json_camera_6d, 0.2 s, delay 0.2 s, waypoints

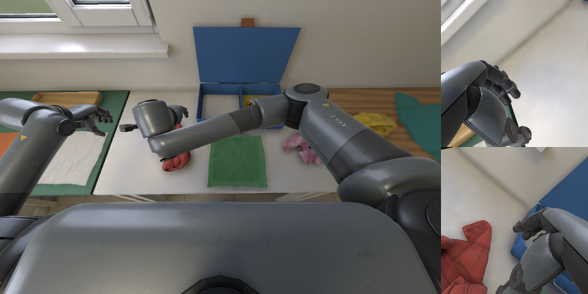R -167 -70 550, 0 45 89, -2 -89 45, 96, tips 17 -13 122, 29 106 123, 6 107 125, -18 107 121. L -451 -80 572, -1 45 89, 1 89 -45, 45, tips 17 -16 124, 26 -78 125, 6 -77 125, -15 -78 121. Base. Head 0 63. Camera 625, 0 -45 -89
{"right": {"position": [-0.167, -0.070, 0.550], "rotation": [-1.000, 0.018, -0.004, -0.018, -0.892, 0.452], "gripper": 0.096, "thumb": [0.017, -0.013, 0.122], "index": [0.029, 0.106, 0.123], "middle": [0.006, 0.107, 0.125], "ring": [-0.018, 0.107, 0.121]}, "left": {"position": [-0.451, -0.080, 0.572], "rotation": [1.000, -0.008, 0.013, 0.013, 0.891, -0.453], "gripper": 0.045, "thumb": [0.017, -0.016, 0.124], "index": [0.026, -0.078, 0.125], "middle": [0.006, -0.077, 0.125], "ring": [-0.015, -0.078, 0.121]}, "base": [0.000, 0.000, 0.000], "head": [-0.002, 1.099]}

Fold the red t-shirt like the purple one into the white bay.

{"right": {"position": [-0.175, -0.076, 0.569], "rotation": [-1.000, 0.018, -0.005, -0.018, -0.891, 0.453], "gripper": 0.075, "thumb": [0.017, 0.001, 0.124], "index": [0.028, 0.088, 0.125], "middle": [0.006, 0.092, 0.125], "ring": [-0.017, 0.092, 0.121]}, "left": {"position": [-0.451, -0.080, 0.572], "rotation": [1.000, -0.012, 0.020, 0.020, 0.896, -0.444], "gripper": 0.046, "thumb": [0.017, -0.016, 0.124], "index": [0.027, -0.078, 0.125], "middle": [0.006, -0.078, 0.125], "ring": [-0.016, -0.078, 0.121]}, "base": [0.000, 0.000, 0.000], "head": [-0.011, 1.096]}
